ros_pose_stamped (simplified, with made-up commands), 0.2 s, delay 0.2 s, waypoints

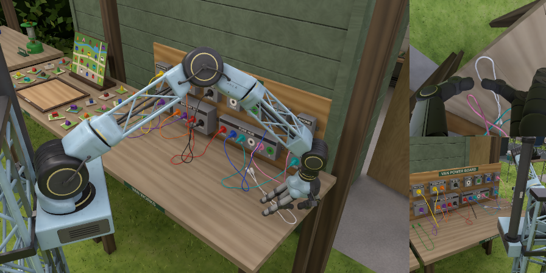R 829 -98 45, 0 15 -99, -96 26 4, 13, tips 0 -19 157, 30 123 159, 0 17 160, -30 118 163. Base. Camera 178 -888 985, 29 79 -54, 94 -34 1
pose: {position: {x: 0.8286, y: -0.0976, z: 0.0453}, orientation: {x: -0.605, y: 0.792, z: 0.061, w: 0.044}}
gripper: {position: 0.0130}
thumb: {thumb_x: 0.0000, thumb_y: -0.0194, thumb_z: 0.1575}
index: {index_x: 0.0303, index_y: 0.1227, index_z: 0.1588}
middle: {middle_x: 0.0000, middle_y: 0.0169, middle_z: 0.1597}
ring: {ring_x: -0.0303, ring_y: 0.1177, ring_z: 0.1630}
base: {forward: 0.0000, left: 0.0000, turn_left: 0.000}

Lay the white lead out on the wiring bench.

pose: {position: {x: 0.8291, y: -0.0984, z: 0.0415}, orientation: {x: -0.605, y: 0.793, z: 0.059, w: 0.045}}
gripper: {position: 0.0128}
thumb: {thumb_x: 0.0000, thumb_y: -0.0196, thumb_z: 0.1576}
index: {index_x: 0.0303, index_y: 0.1251, index_z: 0.1565}
middle: {middle_x: 0.0000, middle_y: 0.0175, middle_z: 0.1598}
ring: {ring_x: -0.0303, ring_y: 0.1243, ring_z: 0.1566}
base: {forward: 0.0002, left: 0.0000, turn_left: -0.001}
